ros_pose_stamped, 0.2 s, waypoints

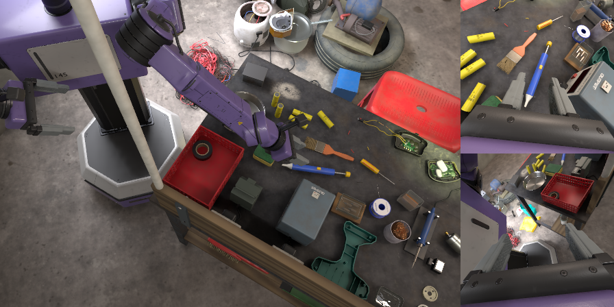R 297 -35 290, -8 76 -64, 99 -4 -16, 94. L 475 535 105, 19 67 -72, 98 -18 8, 42. Camera 812 195 1086, -36 14 -92, 26 97 4
right_pose: {position: {x: 0.2965, y: -0.0348, z: 0.2903}, orientation: {x: -0.675, y: -0.605, z: -0.249, w: 0.341}}
right_gripper: {position: 0.0940}
left_pose: {position: {x: 0.4749, y: 0.5346, z: 0.1054}, orientation: {x: -0.703, y: -0.606, z: -0.310, w: 0.207}}
left_gripper: {position: 0.0419}

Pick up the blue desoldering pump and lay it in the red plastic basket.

right_pose: {position: {x: 0.2963, y: -0.0346, z: 0.2904}, orientation: {x: -0.675, y: -0.605, z: -0.249, w: 0.341}}
left_pose: {position: {x: 0.4810, y: 0.5432, z: 0.0948}, orientation: {x: -0.749, y: -0.530, z: -0.334, w: 0.217}}
